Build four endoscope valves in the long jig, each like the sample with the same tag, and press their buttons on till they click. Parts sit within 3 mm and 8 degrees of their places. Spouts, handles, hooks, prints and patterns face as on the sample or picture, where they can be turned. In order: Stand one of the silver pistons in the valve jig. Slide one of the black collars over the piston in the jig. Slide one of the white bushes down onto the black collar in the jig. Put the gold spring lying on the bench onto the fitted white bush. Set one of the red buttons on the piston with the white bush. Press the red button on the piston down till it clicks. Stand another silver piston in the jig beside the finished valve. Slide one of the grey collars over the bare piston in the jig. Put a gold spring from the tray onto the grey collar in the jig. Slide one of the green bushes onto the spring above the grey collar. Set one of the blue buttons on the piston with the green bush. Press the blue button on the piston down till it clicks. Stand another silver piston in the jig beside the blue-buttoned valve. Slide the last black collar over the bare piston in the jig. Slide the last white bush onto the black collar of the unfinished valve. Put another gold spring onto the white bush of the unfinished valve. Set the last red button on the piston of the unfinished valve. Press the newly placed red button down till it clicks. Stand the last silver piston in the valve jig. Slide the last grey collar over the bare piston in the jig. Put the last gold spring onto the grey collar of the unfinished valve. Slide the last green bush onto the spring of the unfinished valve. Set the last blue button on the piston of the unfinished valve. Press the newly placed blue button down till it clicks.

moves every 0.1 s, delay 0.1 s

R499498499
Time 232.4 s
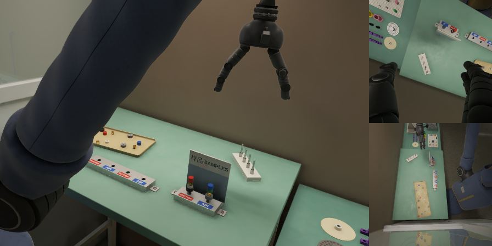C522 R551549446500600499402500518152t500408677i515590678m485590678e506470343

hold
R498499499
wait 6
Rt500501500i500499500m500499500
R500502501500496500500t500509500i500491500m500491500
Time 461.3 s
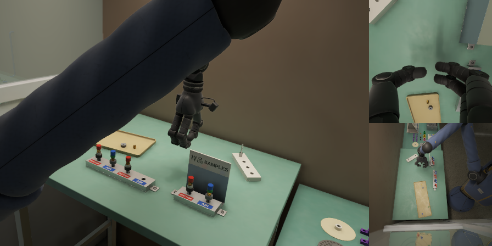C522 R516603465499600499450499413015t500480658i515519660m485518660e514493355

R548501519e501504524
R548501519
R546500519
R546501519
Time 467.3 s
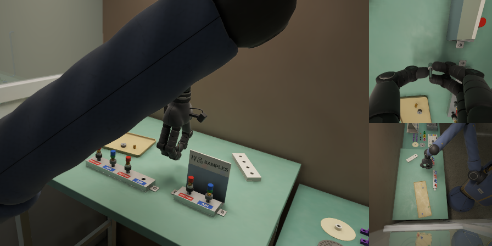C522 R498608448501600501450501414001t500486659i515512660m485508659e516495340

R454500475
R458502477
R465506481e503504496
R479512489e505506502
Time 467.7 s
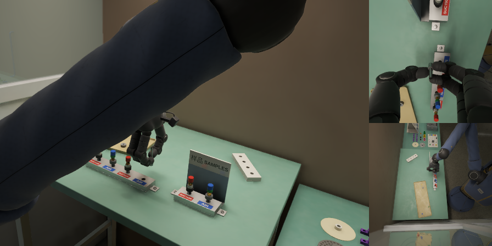C522 R480609438501600501450501414001t500486659i515512660m485508659e516496336

R492514496
R498510500
hold
hold
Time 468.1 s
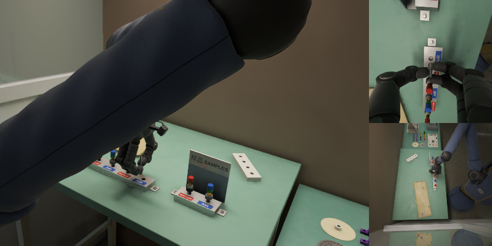C522 R477614436500600500450500414001t500486659i515512660m485508659e518498337

hold
R503500496500499500500
R507502494
R506503495
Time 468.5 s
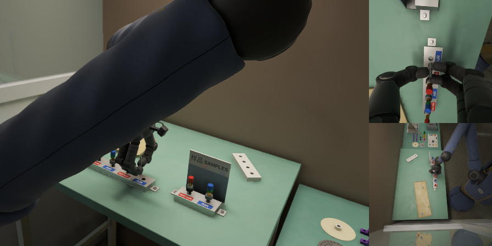C522 R478615435500600500450500413001t500486659i515512660m485508659e518498336

R503503497
R501503498
R499502499
R499501499
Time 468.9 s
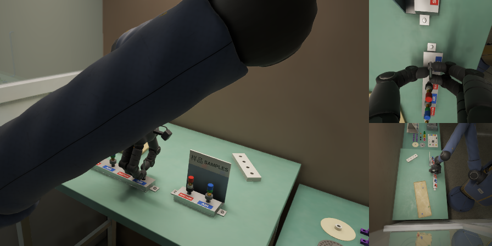C522 R480617434500600500450500413001t500486659i515512660m485508659e519499335

R499501499
hold
R499501500
R499501500
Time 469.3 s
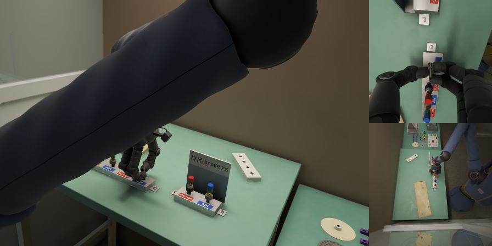C522 R479617434500600500450500413001t500486659i515512660m485508659e519500336

R499501499
hold
R499499499
hold
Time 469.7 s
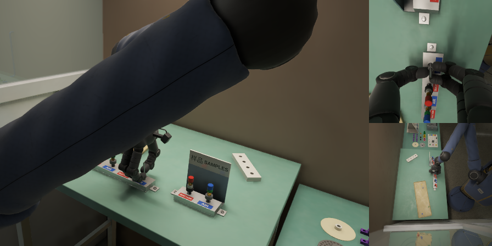C522 R479618434500600500450500413001t500486659i515512660m485508659e520500336

hold
R499502499
R499505499
R499504499
R499502499
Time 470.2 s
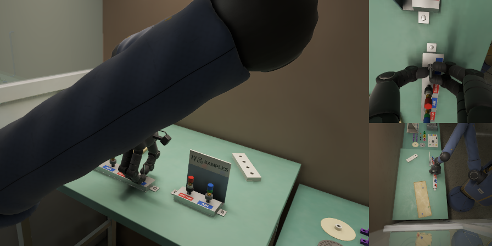C522 R479620434500600500450500413001t500486659i515512660m485508659e520501337

hold
hold
R499500500i500497499
Rt500501500i500499500
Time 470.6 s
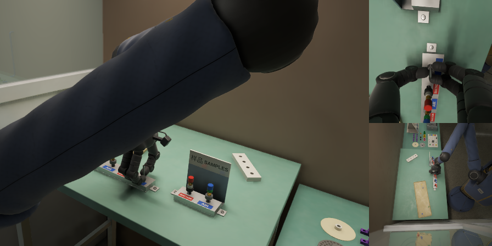C522 R479621434500600500450500413001t500486659i515512660m485508659e521501337

Rt500499500i500501500m500501500
R499497499t500497500i500502500m500503500
R499490499t500496500i500504500m500504500
R499481499t500495500i500505500m500505500
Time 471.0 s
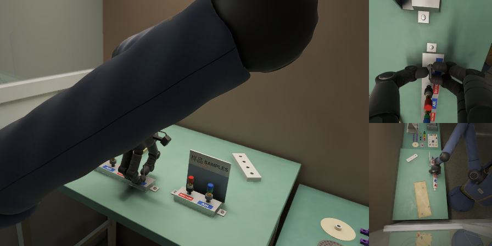C522 R479619434500600500450500413006t500484659i515514660m485510659e520500336

R499470500500501500500t500491500i500510500m500513501
R497463504500502500500t500493500i500508500
R491469519500507500500
R486480535500513500500m500504500e493489535
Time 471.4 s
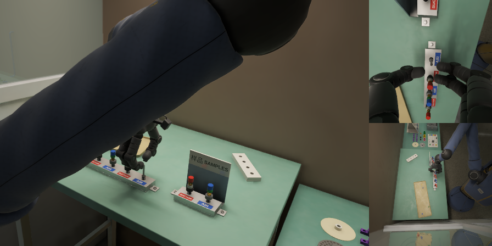C522 R477605438500600500446500416024t500476659i515523660m485522660e515494336

R482491544500516500500m500502500e495492547
R481495546500517500500e496496551
R481499546500518501500e497500551
R481503545501518501500e496502550
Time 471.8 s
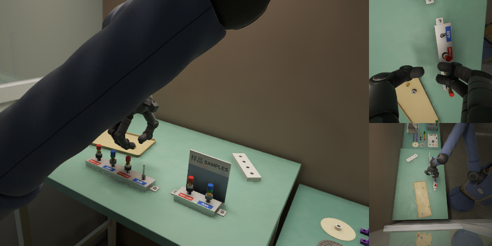C522 R469603458500600499426499433026t500475659i515524660m485523660e511491359

R481509543501517500500
R482514542501516500500
R483518541502516500500
R483519540502516501500
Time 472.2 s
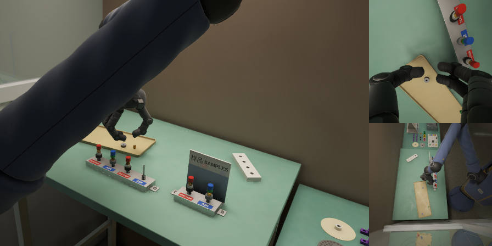C522 R461610477501600499411500454026t500475659i515524660m485523660e506492381

R485518535501514501500
R488517529501511500500
R492515518502507500500
R495513508502504500500
